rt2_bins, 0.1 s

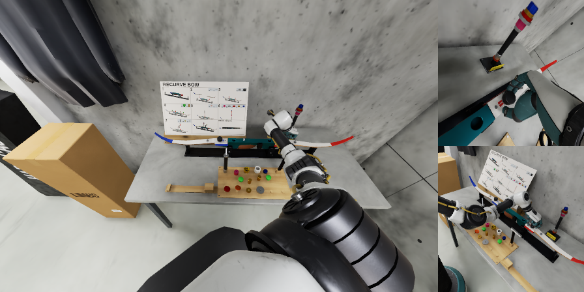R 357 -730 133, 0 0 -100, -11 -99 0, 38, tips 13 21 124, 23 73 125, 7 75 125, -10 40 62, -21 39 56. Base. Head -34 47. Camera 57 -52 756, 56 -38 -73, -57 -82 0

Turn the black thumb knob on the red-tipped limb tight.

0 128 128 128 128 128 140 155 128 128 128 128 128 128 128 128 128 128 128 129 128 128 129 128 128 128 128 128
